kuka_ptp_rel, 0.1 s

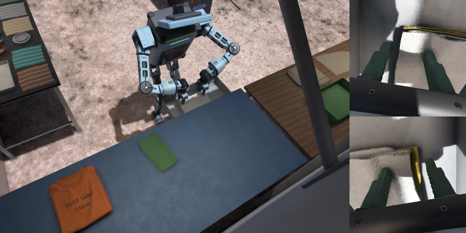R joints 75 26 -88 107 53 -86 -8, 369 -75 739, 1 -1 -100, -100 0 -1, 51. L joints 93 34 -110 113 60 -69 -2, 368 135 741, 2 0 -100, 100 0 2, 50. Torso joints 442. Base. Camera 1355 -827 2323, -46 32 -83, 50 86 6

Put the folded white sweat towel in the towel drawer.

; hold
